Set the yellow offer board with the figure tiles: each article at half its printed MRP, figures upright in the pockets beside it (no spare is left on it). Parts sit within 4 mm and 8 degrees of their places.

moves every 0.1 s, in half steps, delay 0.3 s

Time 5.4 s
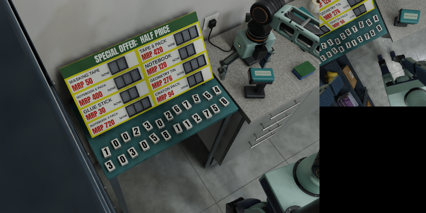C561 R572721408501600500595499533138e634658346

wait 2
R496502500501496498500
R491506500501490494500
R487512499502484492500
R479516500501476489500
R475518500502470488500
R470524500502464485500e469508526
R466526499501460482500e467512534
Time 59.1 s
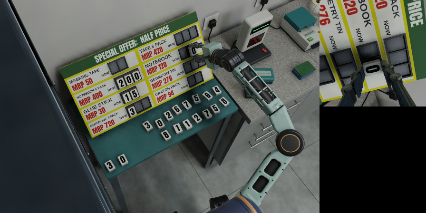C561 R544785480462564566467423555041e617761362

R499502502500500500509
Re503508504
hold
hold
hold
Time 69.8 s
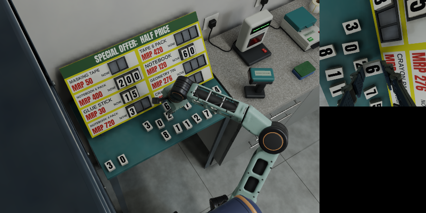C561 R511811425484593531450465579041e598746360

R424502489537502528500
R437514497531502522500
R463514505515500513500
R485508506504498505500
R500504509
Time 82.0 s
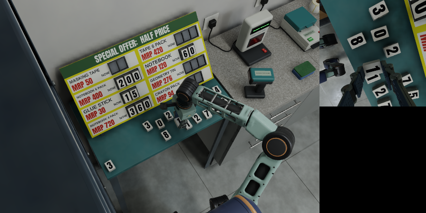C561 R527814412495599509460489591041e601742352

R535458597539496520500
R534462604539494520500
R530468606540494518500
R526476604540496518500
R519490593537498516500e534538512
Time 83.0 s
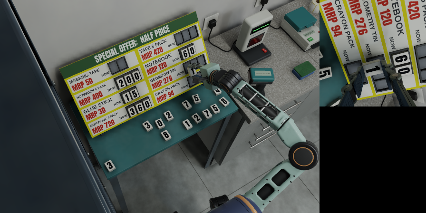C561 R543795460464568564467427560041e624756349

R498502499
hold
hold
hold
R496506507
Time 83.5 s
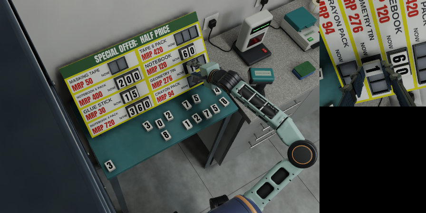C561 R542797465462564567468423556041e624757350

R493512512
R490516513
R493512512502502501500
R496506507
R498504503500500500510
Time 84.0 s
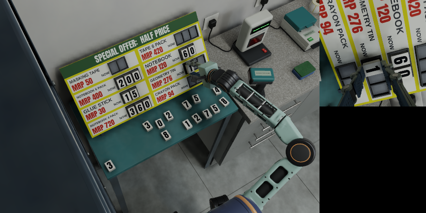C561 R541799466462565566468424556041e623757352

R499502502500500500509
hold
hold
R500500500
hold
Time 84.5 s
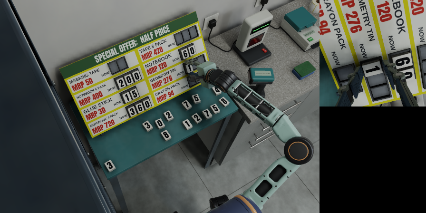C561 R540801468462564567468423556050e622757353

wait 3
R507490488
R515480474498500499500
R518478451487498490500
R518488432473496483500
R515504412464496475500e483480493
R515522400457496471500e474476497
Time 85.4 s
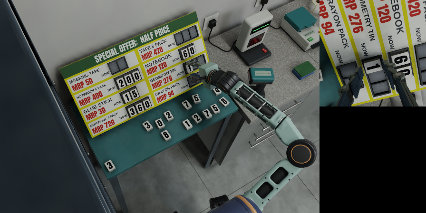C561 R542798464463565566468424557050e623756350

R513536399454494472500e468476505
R510546400454494472500e465482513
R507556405454494472500e463488525
R506562412454494472500e460494535
R504566431457494474500e462506543
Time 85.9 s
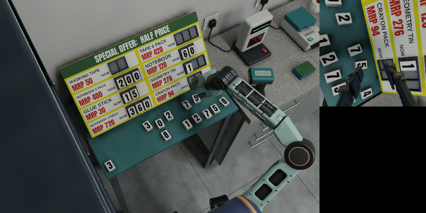C561 R546802439479591536451458576050e619750347

R501564453465494480500
R500546475479496488500
R500524491
hold
R500502500
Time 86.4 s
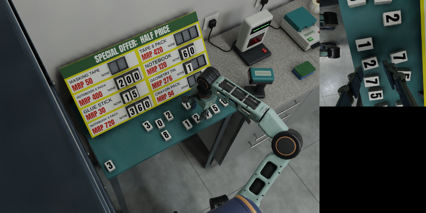C561 R547819421499600502442498581050e610750356

hold
hold
R500510500
R500520500
R500522500
R500520500
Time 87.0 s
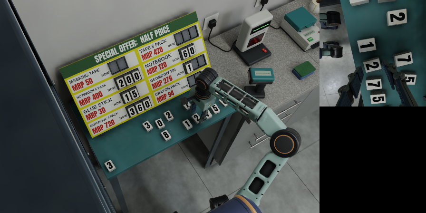C561 R547821420500600500442500581050e609751358

R500514500
R500506500500500500482
R500502500
R500502500
hold
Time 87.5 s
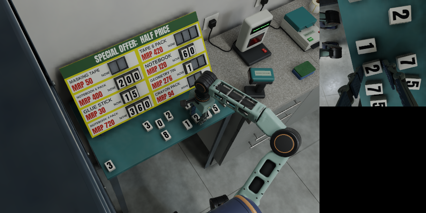C561 R547826420500600500442500581050e610752358

hold
R500480500
R501456503502500501500
R497436517509502505500
R491426536519502511500e504486481
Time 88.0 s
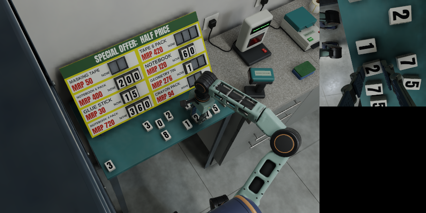C561 R547825420500600500442500581041e610752358

R487420557524504514500e505492487
R482416573529504518500
R481414583530504519500
R482418586531504518500
R478422589533504519500
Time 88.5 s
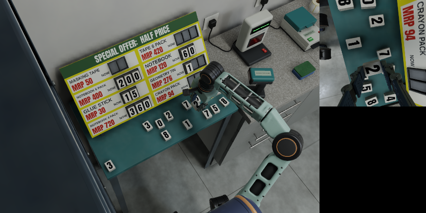C561 R545806430492599515444483581041e610748355

R477426590533504519500e495506513
R477428595532504520500e493512521
R475430598532504520500e489512524
R475436598532504520500e488514525
R475444598532504520500e486518529
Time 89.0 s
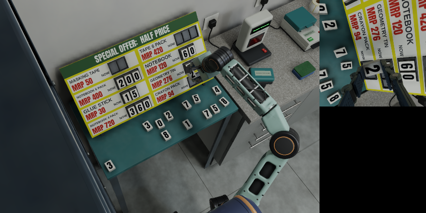C561 R540784454476587542453451574041e607748356

R472464590529504518500e488522530
R474482575523504515500
R482496549
R490506522505500503500
hold
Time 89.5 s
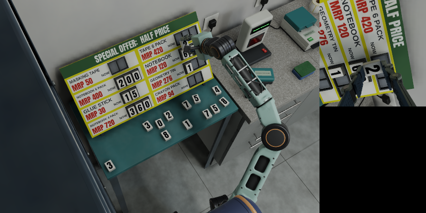C561 R533770479464568564466427559041e602753365

hold
hold
hold
R496508507
R492514514
R491516516
